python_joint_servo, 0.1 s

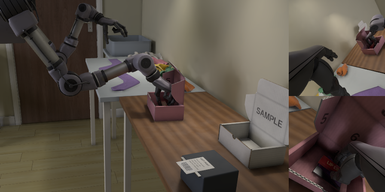R joints 26 6 84 -3 -74 13, 618 -335 44, 0 0 -100, 97 -25 0, 19, tips 15 28 124, 22 63 125, 5 62 125, -12 43 56, -28 40 51. L joints 28 -1 127 36 -100 -17, 538 142 274, 30 -27 -91, -68 61 -41, 96, tips 15 12 123, 26 -105 124, 5 -107 125, -11 -40 66, -27 -37 59. Torso joints 408. Base. Camera 48 -1451 508, 37 87 -32, 92 -38 3
right.servo_j([0.449, 0.096, 1.463, -0.056, -1.286, 0.234])
right.gripper.move(0.019)
right.move_thumb(0.015, 0.028, 0.124)
right.move_index(0.022, 0.063, 0.125)
right.move_middle(0.005, 0.062, 0.125)
right.move_ring(-0.012, 0.043, 0.056)
right.move_little(-0.028, 0.040, 0.051)
left.servo_j([0.482, -0.019, 2.220, 0.621, -1.742, -0.304])
left.gripper.move(0.096)
left.move_thumb(0.015, 0.012, 0.123)
left.move_index(0.026, -0.105, 0.124)
left.move_middle(0.005, -0.107, 0.125)
left.move_ring(-0.011, -0.040, 0.066)
left.move_little(-0.027, -0.037, 0.059)
torso.move(0.408)
base.move(0.000, 0.000, 0.000)

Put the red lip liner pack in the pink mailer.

right.gripper.move(0.006)
right.move_thumb(0.014, 0.028, 0.124)
right.move_index(0.022, 0.063, 0.124)
right.move_middle(0.005, 0.063, 0.125)
right.move_little(-0.027, 0.039, 0.051)
left.move_middle(0.005, -0.107, 0.126)
left.move_ring(-0.012, -0.040, 0.065)
left.move_little(-0.027, -0.038, 0.059)
